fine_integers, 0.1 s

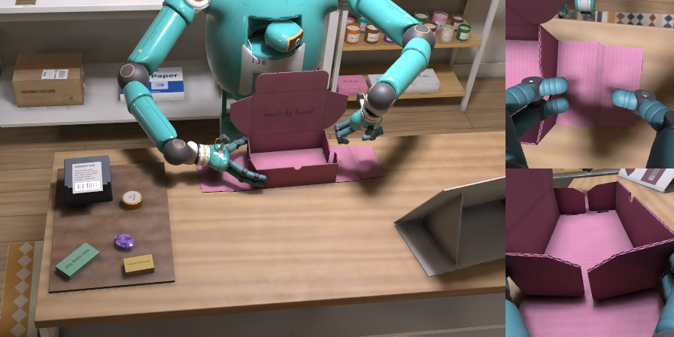R 498 -94 41, -5 97 -25, 100 4 -3, 126, tips 0 -89 135, 12 78 142, -12 79 142. L 479 188 91, -38 -8 -92, -6 100 -7, 41, tips 0 30 131, 12 -28 130, -12 -28 130. Base. Camera 1993 -356 1373, -73 12 -67, 13 99 5
49829,-9416,4063,-13716,-13939,-10244,12610,0,-8930,13534,1152,7776,14195,-1151,7898,14234,47917,18772,9086,600,-27430,1075,4125,0,2998,13112,1152,-2835,12969,-1151,-2840,12980,0,0,0

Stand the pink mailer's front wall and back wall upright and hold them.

49788,-9399,3841,-13742,-13925,-10225,12610,0,-6730,14634,1151,6176,14895,-1152,5198,15134,48501,23482,6040,645,-28827,1297,4772,0,3262,12968,1152,-3264,13057,-1151,-3131,13045,6,11,3
